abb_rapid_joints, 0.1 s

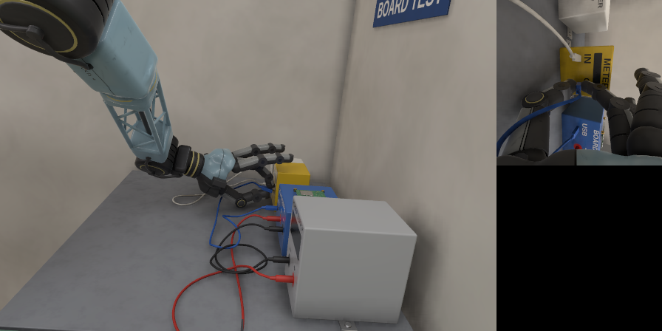R joints 35 96 53 90 0 -67 -50, 956 -40 55, 90 -27 -33, 28 -22 94, 4, tips 0 -15 176, 30 101 173, 0 12 178, -30 100 174. Torso joints 686. Camera 413 -744 378, 55 79 -29, 83 -55 7
MoveAbsJ [35.4,96.1,53.0,90.1,0.3,-67.5,-49.9], vmax, fine, tool0;
g_MoveTo 4.1;
Set_thumb [0.0,-15.4,176.1];
Set_index [30.3,100.7,173.4];
Set_middle [0.0,12.0,177.7];
Set_ring [-30.3,100.4,173.8];
Set_torso [686.2];

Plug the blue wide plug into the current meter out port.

MoveAbsJ [35.4,96.1,53.0,90.0,0.3,-67.4,-49.9], vmax, fine, tool0;
g_MoveTo 0.0;
Set_thumb [0.0,-10.2,174.1];
Set_index [30.3,100.6,173.4];
Set_middle [0.0,5.0,175.8];
Set_ring [-30.3,101.5,172.7];
